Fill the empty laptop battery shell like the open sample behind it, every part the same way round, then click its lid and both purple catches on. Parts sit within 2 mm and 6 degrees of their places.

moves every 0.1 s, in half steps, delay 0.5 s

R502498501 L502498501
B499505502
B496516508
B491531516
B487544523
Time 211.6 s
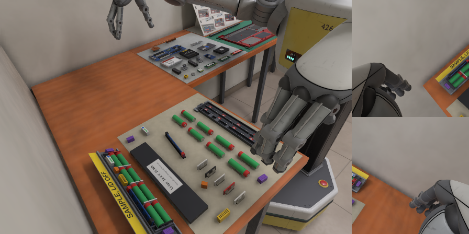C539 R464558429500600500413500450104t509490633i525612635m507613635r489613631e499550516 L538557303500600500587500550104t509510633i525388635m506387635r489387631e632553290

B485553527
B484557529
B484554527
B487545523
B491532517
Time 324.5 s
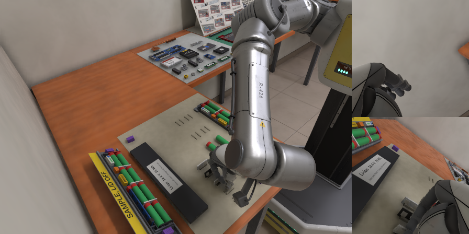C539 R520630334492599510448487584000t518543622i519558623m507548569r489546561e548546384 L587557265500600500579500561104t509510633i525388635m506387635r489387631e682553265

R527466581497500497500
R535472601e471438572
R540478612499500496500e473442578
R542486618499500496500e473450581
R541492620499502496500
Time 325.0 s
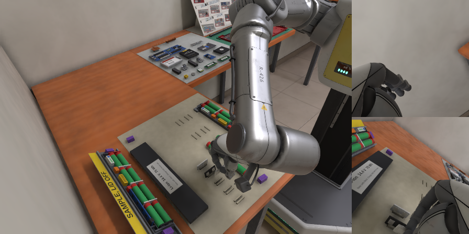C539 R522622338492599509448488584000t519544622i519558623m507548568r489546561e547540387 L587557265500600500579500561104t509510633i525388635m506387635r489387631e682553265

R541500617499502496500
R540506612499502496500
R533512597499500496500
R526518574
R515520546
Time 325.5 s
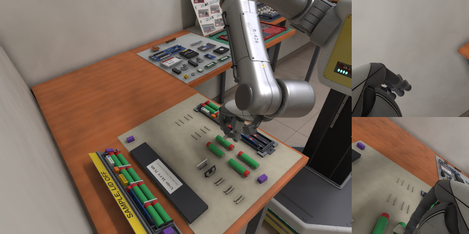C539 R531617364494600506447491584000t519544622i519558623m507548568r489546561e540524407 L587557265500600500579500561104t509510633i525388635m506387635r489387631e682553265

R509518525501502499500t500509496m500501500
R504512510
hold
hold
hold
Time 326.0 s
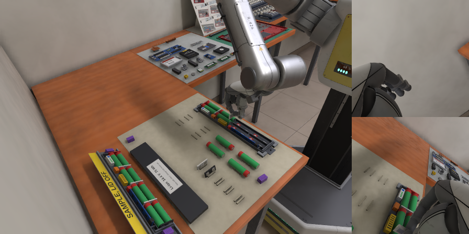C539 R539619386496600504447494585000t519544622i519558623m507548568r489546561e534519425 L587557266500600500579500561104t509510633i525388635m506387635r489387631e682553265

R500506500e500504492
R499514499501498499500e501510486
R499516499e498512486
R500512500
R500508503
R498506504
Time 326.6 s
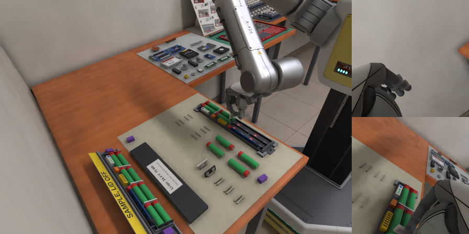C539 R540622389496600505448494585000t519544622i519558623m507549568r489546561e533520425 L587557265500600500579500561104t509510633i525388635m506387635r489387631e682553265

R500506503
R500510503
R500510503
R500506503
hold
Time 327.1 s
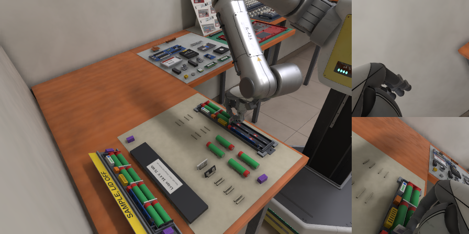C539 R540626389497600506447494585000t519544622i519558623m507549568r489546561e533522423 L587557265500600500579500561104t509510633i525388635m506387635r489387631e682553265

R503500503t500507498i501495498
Rt500502499i500498499
Rt500499500i500501500
R500500503
Rt500499500i500501500
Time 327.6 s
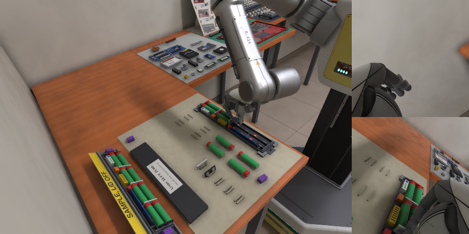C539 R540628389497600506447494584000t519544622i519558623m507549568r489546561e532523422 L587557265500600500579500561104t509510633i525388635m506387635r489387631e682553265

Rt500499500i500501500
Rt500497500i500503500
Rt499494500i499506500m500499503r500499503
Rm500498507r500499506
Rm500498508r500499506
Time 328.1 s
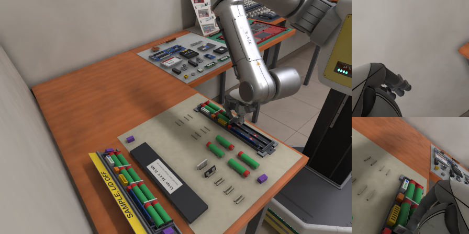C539 R540628389497600506447494584000t518542622i519559624m507549568r489546561e532523422 L587557265500600500579500561104t509510633i525388635m506387635r489387631e682553265

Rt500499500m499499508r500499506
Rr500499505
Ri500501501r500499504
Rm500501502
hold
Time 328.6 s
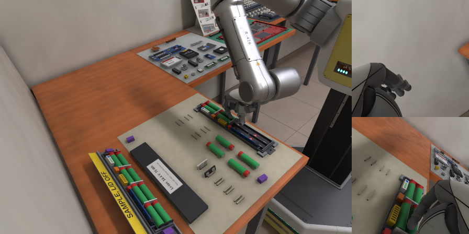C539 R540628389497600505447494585002t518538622i519563623m507548569r489545562e532523422 L587557265500600500579500561104t509510633i525388635m506387635r489387631e682553265

hold
R501486504m500500501
R501474504t500498500i499503500
R499462496499490499500t499495500i499505500
R497460481497478497500t499494500i499505499
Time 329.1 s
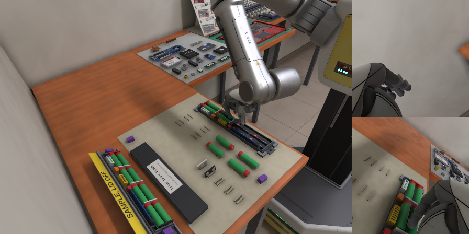C539 R540628389497600506447494584004t517536622i519566624m506546578r489544571e532523422 L587557265500600500579500561104t509510633i525388635m506387635r489387631e682553265

R494464460495456494500
R489472440492438491500e511478509
R484480426491424490500e507486510
R483488418491416487500e496498517
R482494414492410485500e488510519
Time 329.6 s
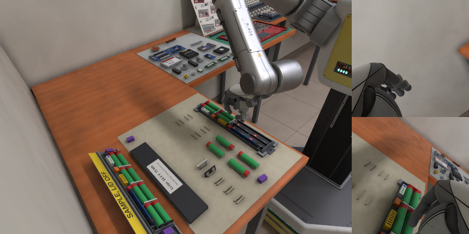C539 R540622388497600505443495582009t517533622i518569624m507547580r489544571e533520424 L587557266500600500579500561104t509510633i525388635m506387635r489387631e682553265

R480498413495410486500e482520519
R480504413497410484500e478530514
R482506414499412484500
R484508423499422487500
R486508437501438489500
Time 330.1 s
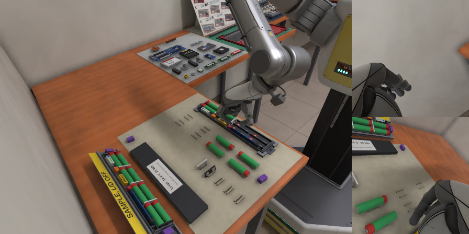C539 R537617370507600500406506534013t516530622i518572623m507547580r489544571e535516428 L587557265500600500579500561104t509510633i525388635m506387635r489387631e682553265

R491508457500456492500
R497506473499472496500
R499502487499486499500
hold
hold
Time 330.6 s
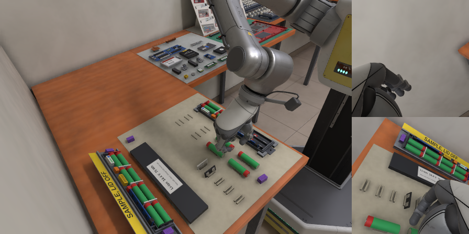C539 R532618348517598510410519462013t516530622i518572623m507547580r489544571e530523430 L587557265500600500579500561104t509510633i525388635m506387635r489387631e682553265

hold
hold
hold
R501502501
hold
hold
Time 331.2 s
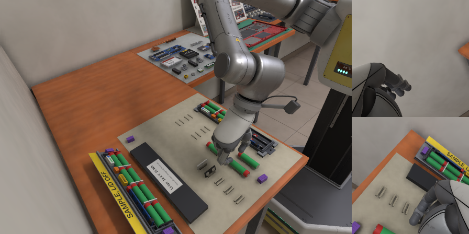C539 R531619343517597514419522446013t516530622i518572623m507547580r489544571e528528429 L587557265500600500579500561104t509510633i525388635m506387635r489387631e682553265

hold
R506514503
R510532502499498499500
R511542501
R511538501
R510530502
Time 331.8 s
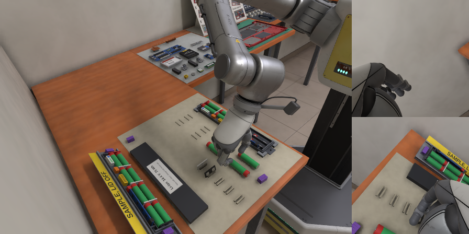C539 R532620343518597514419522447013t516530622i518572623m507547580r489544571e528528428 L587557265500600500579500561104t509510633i525388635m506387635r489387631e682553265

R508520503
R506510503
R503506503
hold
hold
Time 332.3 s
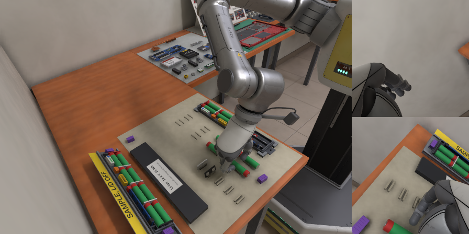C539 R533627343518597514419523446013t516530622i518572623m507547580r489544571e527532426 L587557265500600500579500561104t509510633i525388635m506387635r489387631e682553265

Rt500502500i500499500
Rt501505500i501496500
hold
Rt501505500i501496500
Rt501505500i499500500
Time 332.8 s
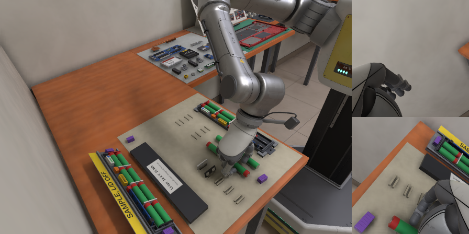C539 R535631343518597514419523446013t516530622i518572623m507547580r489544571e527534425 L587557265500600500579500561104t509510633i525388635m506387635r489387631e682553265

Rt501505500i499501500
Rt501505500
Rt501505500
Rt500501499i500497499
Rt500503498i501494498m500500498r500500498
Rt500506497i501490496m500500496r500500497
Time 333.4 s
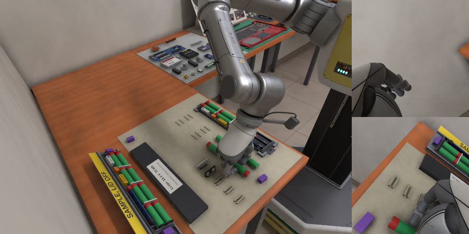C539 R535631343518597514419523446005t517537622i518569624m507547580r489544571e527534425 L587557265500600500579500561104t509510633i525388635m506387635r489387631e682553265

Rt500508498r500500497
Rt500508497i501492497m500500497r500500497
Rt500509497m500500497r500500497
Rt500509497m500500497r500500497
Rt500508497m500500497r500500497
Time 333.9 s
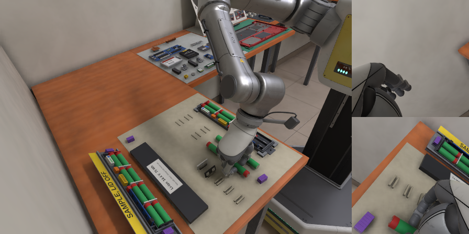C539 R535631343518597514419523446002t518540622i518568623m507547579r489544570e527534425 L587557265500600500579500561104t509510633i525388635m506387635r489387631e682553265

Rt500508497m500500497r500501497
R500498503
R500496503t500508497m500500497r500501497e503496494
R501490504
R501482504
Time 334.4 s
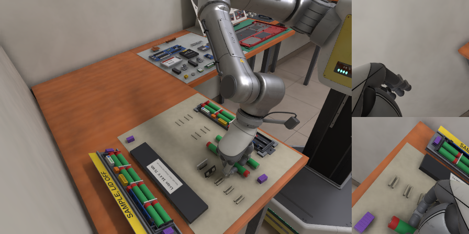C539 R535631343518597514419523446002t518540622i518568623m507547574r489544565e527534425 L587557265500600500579500561104t509510633i525388635m506387635r489387631e682553265

R501474504500504500500t501508497m500501498r500501499
R502470509500514500500
R503468516500530500500
R503468524501550499500
R505472533502568496500
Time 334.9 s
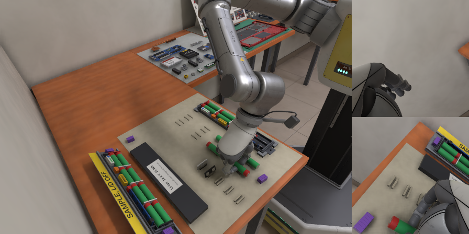C539 R535630343518597514419523446002t518540622i518568623m507547570r489545561e527532425 L587557265500600500579500561104t509510633i525388635m506387635r489387631e682553265

R508478539502584496500
R508482544502594496500e515482487
R508484544500598494500e512484489
R509486546500600494500e506490495
R510490547499600496500e501496501
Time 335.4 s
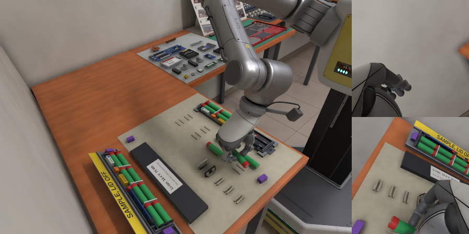C539 R535623345521597510410523464002t518540622i518568623m507548568r489546561e529527426 L587557265500600500579500561104t509510633i525388635m506387635r489387631e682553265

R510494547499600496500e498502507
R512494546497600494500e495502515
R512496546496600496500e493502519
R512498546497600497500e490502525
R515500546496600498500e489506529
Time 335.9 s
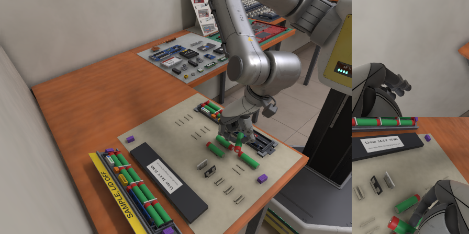C539 R537618356524596487417528549002t518540622i518568623m507548568r489546561e532522425 L587557265500600500579500561104t509510633i525388635m506387635r489387631e682553265

R515500543496600498500e490502533
R515504543496600498500e491502538
R515506540494598500500e494500538
R515510538496594501500
R511510530497580500500
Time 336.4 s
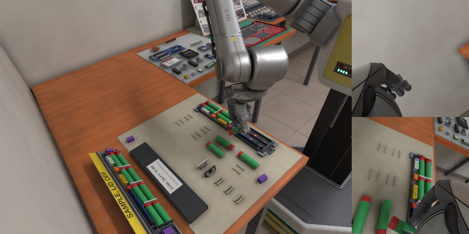C539 R539617365508595469478532592002t518540622i518568623m507548568r489546561e531521430 L587557265500600500579500561104t509510633i525388635m506387635r489387631e682553265

R509514525497562500500
R505516517499540501500
R504514510499524501500
R503508506
hold
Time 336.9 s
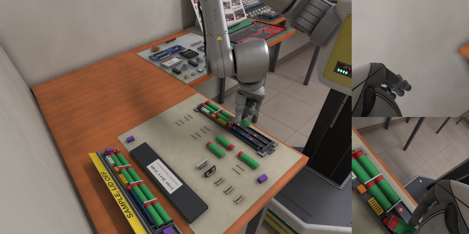C539 R542619376476593472562536570002t518540622i518568623m507548568r489546561e530520440 L587557266500600500579500561104t509510633i525388635m506387635r489387631e682553265

hold
hold
R501508499496500496500
R503518497492500494500
R501520499
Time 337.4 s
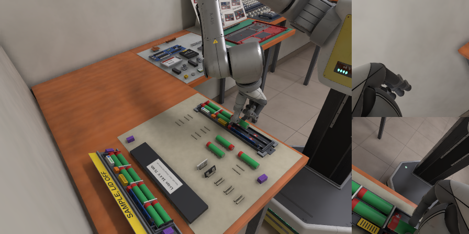C539 R542622379469593479578538551002t518540622i518568623m507548568r489546561e529521444 L587557265500600500579500561104t509510633i525388635m506387635r489387631e682553265

R501516501
R501512501
R501510504
R498506504
R498504504
hold
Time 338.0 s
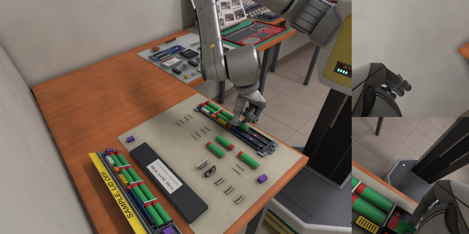C539 R543625378472593476579537550002t518540622i518568623m507548568r489546561e527524445 L587557266500600500579500561104t509510633i525388635m506387635r489387631e682553265

Rt501507497i501494498
Rt500502499i500498499
Rt500499500i500501500
hold
Rt500498500i500502500m500500501r500500501
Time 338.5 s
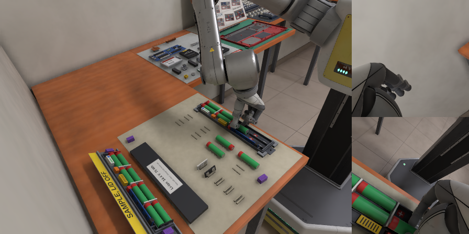C539 R542628379472593475578537550002t518540622i518568623m507548568r489546561e527525445 L587557266500600500579500561104t509510633i525388635m506387635r489387631e682553265

Rt499493500i500504500m500499505r500499504
Rt499493500m500498508r500499506
Ri500501500m500499508r500499506
Rm500500507r500499506
Ri500498500r500499505
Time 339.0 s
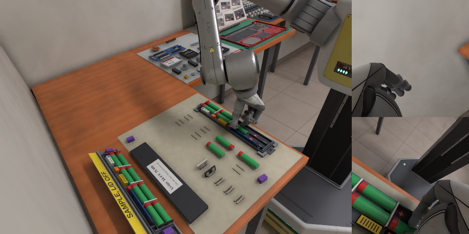C539 R542628379472593475578537550003t518540622i518568623m507548568r489546561e527525445 L587557266500600500579500561104t509510633i525388635m506387635r489387631e682553265

hold
Rm500500501
Rm500500501
hold
R501486504
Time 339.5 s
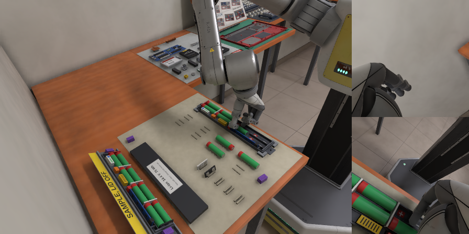C539 R542628379472593475578537550010t517532622i518571623m507547577r489544568e527525445 L587557266500600500579500561104t509510633i525388635m506387635r489387631e682553265

R501472504t500497500i500502500
R496460498503500497500e508484503
R488458489506500492500e506490489
R466462469515500484500
R446470449521500476500
R431484433527500467500
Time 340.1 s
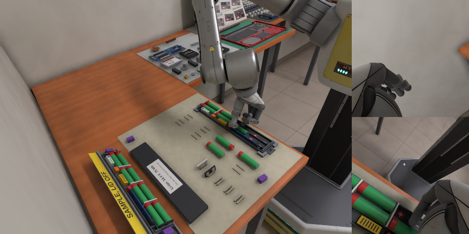C539 R542626379472593475578537550010t517532622i518570623m507547580r489544571e527525445 L587557265500600500579500561104t509510633i525388635m506387635r489387631e682553265

R427496426532498463500
R435506432527498467500
R448512445521498476500
R465512464515500484500
R478510479510500491500
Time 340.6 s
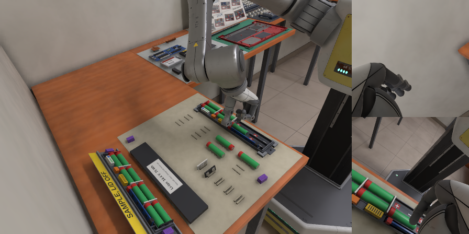C539 R536618373482597484582523553014t516530622i518572623m507547580r489544571e527525440 L587557266500600500579500561104t509510633i525388635m506387635r489387631e682553265

R490506492
hold
R500498503500500500500
hold
hold
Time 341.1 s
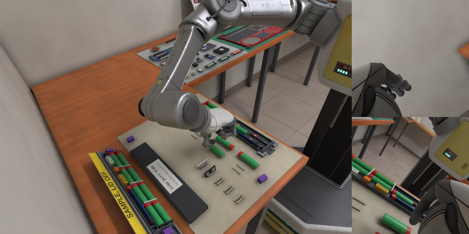C539 R522619358510599506583489555014t516529622i518572623m507547580r489544571e528546413 L587557265500600500579500561104t509510633i525388635m506387635r489387631e682553265

R503518506
R504534510500498500500
R505542512
R504538510
R502530509
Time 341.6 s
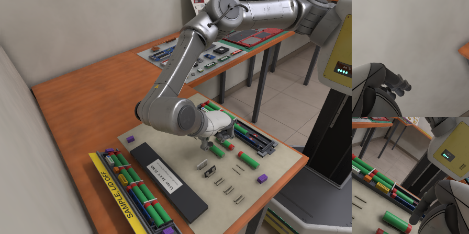C539 R521619357512599509583486555014t516529622i518572623m507547580r489544571e528549409 L587557265500600500579500561104t509510633i525388635m506387635r489387631e682553265

R502520509499500501500e500510492
R501512507
R501506504
hold
hold
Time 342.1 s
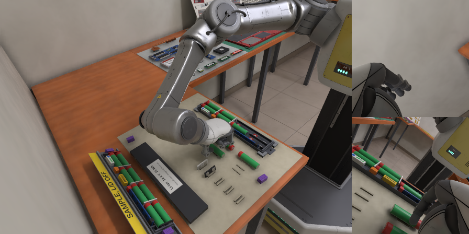C539 R521627358512599509582485555014t516529622i518572623m507547580r489544571e527553410 L587557265500600500579500561104t509510633i525388635m506387635r489387631e682553265

Rt500501500i499499500
R501498504t501505500i500496500
hold
Rt501505500i501496500
Rt501505500i501496500
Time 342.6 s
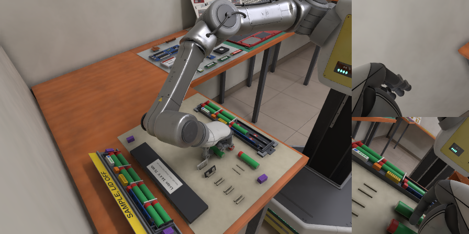C539 R521631359511599508582486555014t516529622i518572623m507547580r489544571e527554410 L587557265500600500579500561104t509510633i525388635m506387635r489387631e682553265

Ri500496500
Rt500499500i500496500
Ri500496500
Ri501496500
Rt500501500i500499500
Rt500505499i500497498m500500499r500500499
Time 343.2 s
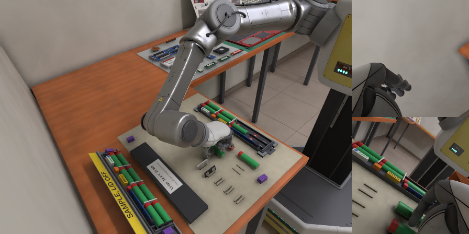C539 R521631359511599508582486555006t517535622i519568623m507547580r489544571e527553410 L587557265500600500579500561104t509510633i525388635m506387635r489387631e682553265

Rt501509498i501495497m500500497r500500497
Rt501509497i502492496m500500496
Rt500509497i501493497r500500497
Rt501509497i501492496m500500497r500500497
Rt501509497m500500497r500500497
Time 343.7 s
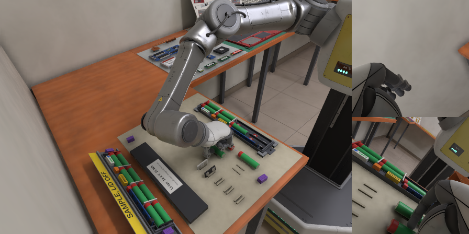C539 R521631359511599508582486555005t517534622i519563624m507547580r489544571e527553410 L587557265500600500579500561104t509510633i525388635m506387635r489387631e682553265

Rt501509497m500500497r500500497
Rt501509497m500500497r500501497
R501494504
R501490504t500509497i501492497m500500497r500501497
R501482504
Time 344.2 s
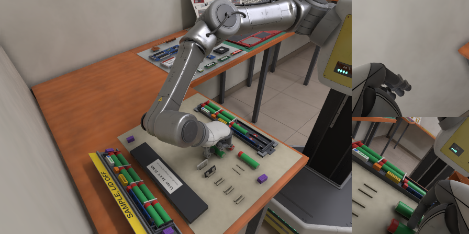C539 R521631359511599508582486555004t517536622i519564623m507547576r489544567e527553410 L587557265500600500579500561104t509510633i525388635m506387635r489387631e682553265

R501474504t501509497m500501497r500501498
R508466509499500501500
R515464516497500503500
R530462530492500510500
R547462546489502515500
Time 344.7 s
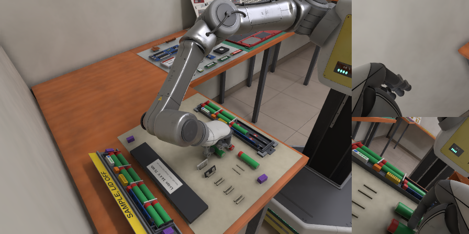C539 R521630359511599508582486555004t517536622i519564623m507547572r489545563e527553410 L587557265500600500579500561104t509510633i525388635m506387635r489387631e682553265

R565468560485502519500
R576478569481500520500e501426594
R579490572481500520500
R576500569481500520500t501509497m500501499r500501499
R562512557485500516500t500509497
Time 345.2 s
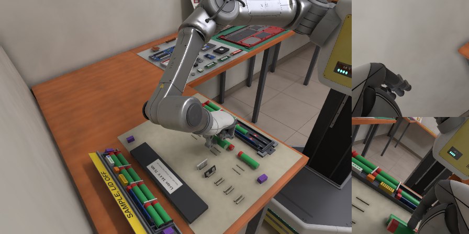C539 R524622362508600506583490556004t517536622i519563624m507548568r489546561e527544416 L587557265500600500579500561104t509510633i525388635m506387635r489387631e682553265

R547520543489500512500t500509497
R527522527494502505500t500509497
R514516512t500509497
R504510504500500500500t500509497
Rt500509497
